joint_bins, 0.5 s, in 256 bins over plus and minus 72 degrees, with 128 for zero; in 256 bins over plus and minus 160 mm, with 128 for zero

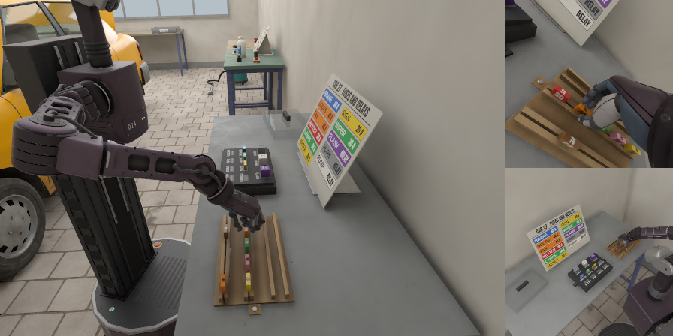R joints 105 59 -124 101 70 -35 38, 545 -245 43, 0 0 -100, 96 29 0, 19, tips 12 23 104, 20 56 105, 5 55 105, -8 33 56, -18 33 50. Torso joints 619. Base. Camera 698 -755 526, -22 83 -51, 97 24 -2

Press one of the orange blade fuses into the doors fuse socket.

127 128 128 128 127 128 128 15 128 130 128 128 124 128 128 123 128 128 128 128 128 128 128 128 128 128 128
